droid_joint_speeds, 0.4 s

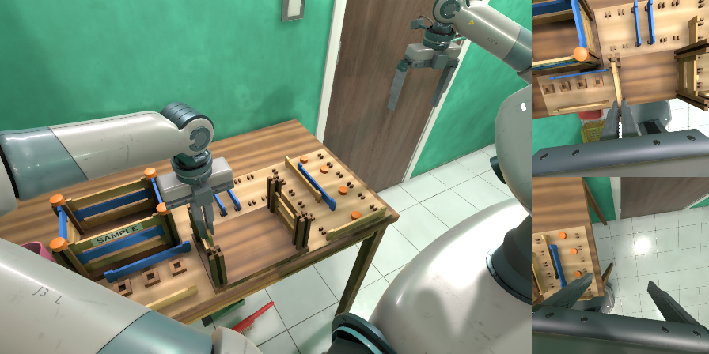R joints 106 72 -81 102 -80 112 -126, 506 -499 264, 0 0 -100, -37 -93 0, 128. L joints 121 42 -113 126 108 -76 72, 471 188 179, 0 0 -100, -9 -100 0, 6. Torso joints 628. Camera 61 303 713, 62 -40 -68, -54 -84 1

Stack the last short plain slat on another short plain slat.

[0.00, 0.00, 0.00, 0.00, 0.00, 0.00, 0.00, 0.00, -0.12, -0.01, -0.06, 0.04, -0.16, 0.08, 0.06, 1.00, 0.000]
